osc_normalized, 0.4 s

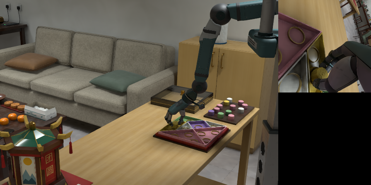R 145 516 41, 29 0 -96, -23 97 -6, 25, tips 16 26 125, 22 66 125, 4 67 126. Base. Camera -1663 601 834, 94 5 -33, 6 -100 1

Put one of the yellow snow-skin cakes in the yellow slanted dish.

[-0.018, 0.000, -0.012, 0.000, 0.000, 0.000, 0.49, 0.000, 0.000, 0.000, 0.000, 0.000, 0.000, 0.000, 0.000, 0.000, 0.000, 0.000, 0.000]
